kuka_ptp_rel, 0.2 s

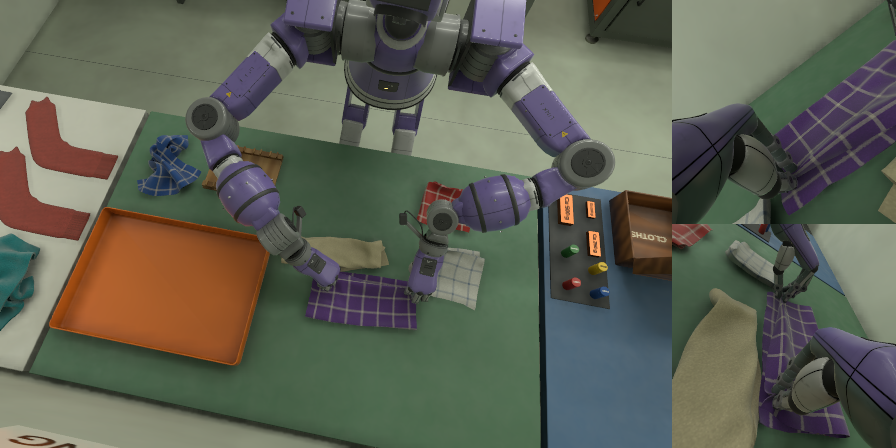R joints 98 40 -85 88 93 -47 -32, 541 -73 23, 0 0 -100, 31 95 0, 0, tips 14 42 125, 21 53 126, 4 47 125, -13 47 122. L joints 111 48 -113 115 19 -59 94, 541 147 25, 18 -1 -98, -98 5 -18, 0, tips 15 -37 125, 22 -50 126, 4 -51 126, -13 -47 122. Torso joints 398. Base. Camera 780 -17 971, -37 -5 -93, -19 98 2

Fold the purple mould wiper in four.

R: PTP_REL {A1 -0.01, A2 0.14, A3 -0.01, A4 0.26, A5 -0.11, A6 0.03, A7 0.16}
L: PTP_REL {A1 -0.07, A2 0.16, A3 0.02, A4 0.35, A5 -0.14, A6 -0.21, A7 0.07}
